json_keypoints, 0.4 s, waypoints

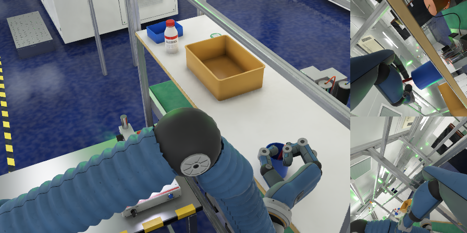R 615 -16 402, -17 98 -5, 97 18 13, 154, tips 26 -17 196, 37 167 199, 7 168 200, -22 168 194. L 810 422 122, 27 95 14, -96 28 -9, 8, tips 29 -51 176, 32 -100 178, 11 -68 117, -18 -64 105. Camera 261 -196 885, 28 72 -63, 91 -40 -6
{"right": {"points": [635.7, -133.8, 408.3, 530.3, -31.4, 390.5, 699.6, -0.3, 413.4], "thumb": [26.3, -17.3, 196.4], "index": [37.1, 167.0, 198.5], "middle": [7.0, 167.8, 199.6], "ring": [-22.1, 168.4, 193.7]}, "left": {"points": [777.7, 307.6, 104.8, 796.3, 425.9, 120.8, 822.8, 418.2, 123.2], "thumb": [29.1, -50.6, 175.7], "index": [31.7, -99.8, 178.4], "middle": [11.0, -68.5, 116.8], "ring": [-18.5, -64.4, 105.4]}}

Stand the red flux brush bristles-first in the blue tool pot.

{"right": {"points": [635.3, -134.4, 408.8, 529.8, -32.0, 390.7, 699.1, -0.8, 413.6]}, "left": {"points": [763.1, 256.8, 141.3, 780.9, 375.3, 157.0, 808.4, 367.3, 159.6], "thumb": [29.1, -50.0, 175.8], "index": [31.4, -100.1, 178.3], "middle": [11.0, -69.6, 119.5], "ring": [-18.5, -64.3, 106.1]}}
